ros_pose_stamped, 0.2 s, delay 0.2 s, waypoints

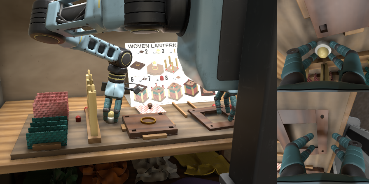R 350 -113 69, 2 0 -100, -98 -19 -2, 46, tips 19 -31 131, 19 31 131, -19 31 131, -19 -31 131. L 454 289 41, 3 14 -99, -98 19 0, 31, tips 19 24 130, 19 -23 130, -19 -23 130, -19 23 130. Base. Camera -502 333 414, 95 -14 -28, -15 -99 0
right_pose: {position: {x: 0.3498, y: -0.1135, z: 0.0689}, orientation: {x: -0.770, y: 0.638, z: -0.008, w: 0.008}}
right_gripper: {position: 0.0455}
right_thumb: {thumb_x: 0.0186, thumb_y: -0.0306, thumb_z: 0.1309}
right_index: {index_x: 0.0186, index_y: 0.0311, index_z: 0.1310}
right_middle: {middle_x: -0.0186, middle_y: 0.0311, middle_z: 0.1310}
right_ring: {ring_x: -0.0186, ring_y: -0.0311, ring_z: 0.1310}
left_pose: {position: {x: 0.4538, y: 0.2893, z: 0.0408}, orientation: {x: -0.633, y: 0.771, z: 0.047, w: 0.057}}
left_gripper: {position: 0.0311}
left_thumb: {thumb_x: 0.0186, thumb_y: 0.0242, thumb_z: 0.1304}
left_index: {index_x: 0.0186, index_y: -0.0231, index_z: 0.1301}
left_middle: {middle_x: -0.0186, middle_y: -0.0231, middle_z: 0.1301}
left_ring: {ring_x: -0.0186, ring_y: 0.0231, ring_z: 0.1301}
base: {forward: 0.0000, left: 0.0000, turn_left: 0.000}

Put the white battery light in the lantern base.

right_gripper: {position: 0.0457}
right_thumb: {thumb_x: 0.0186, thumb_y: -0.0312, thumb_z: 0.1309}
right_index: {index_x: 0.0186, index_y: 0.0314, index_z: 0.1311}
right_middle: {middle_x: -0.0186, middle_y: 0.0315, middle_z: 0.1311}
right_ring: {ring_x: -0.0186, ring_y: -0.0315, ring_z: 0.1311}
left_pose: {position: {x: 0.4533, y: 0.2895, z: 0.0416}, orientation: {x: -0.636, y: 0.768, z: 0.044, w: 0.055}}
left_gripper: {position: 0.0075}
left_thumb: {thumb_x: 0.0186, thumb_y: 0.0113, thumb_z: 0.1264}
left_index: {index_x: 0.0186, index_y: -0.0041, index_z: 0.1239}
left_middle: {middle_x: -0.0186, middle_y: -0.0042, middle_z: 0.1239}
left_ring: {ring_x: -0.0186, ring_y: 0.0039, ring_z: 0.1240}
base: {forward: -0.0003, left: -0.0001, turn_left: 0.000}
